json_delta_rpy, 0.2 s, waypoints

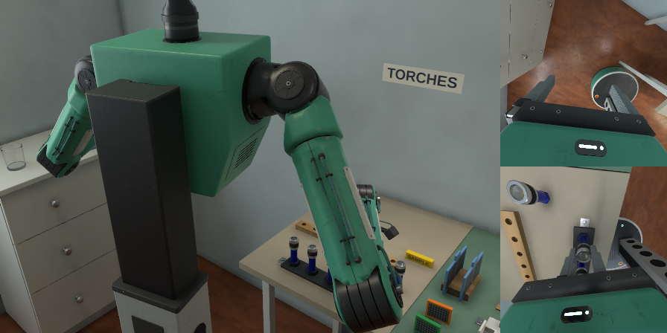R 229 -346 871, 0 0 -100, -100 -1 0, 27. L 453 479 993, 0 0 -100, 0 -100 0, 110. Base. Camera -763 -580 1661, 79 42 -44, 45 -89 -4

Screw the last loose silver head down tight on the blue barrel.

{"right": {"position": {"x": 0.7, "y": 1.4, "z": -0.3}, "rotation": {"roll": -0.1, "pitch": -0.3, "yaw": -31.0}, "grip": 0.19}, "left": {"position": {"x": 0.0, "y": 0.0, "z": -0.1}, "rotation": {"roll": 0.0, "pitch": 0.1, "yaw": 0.0}}, "base": {"forward": -0.1, "left": 0.0, "turn_left": 0.0}}
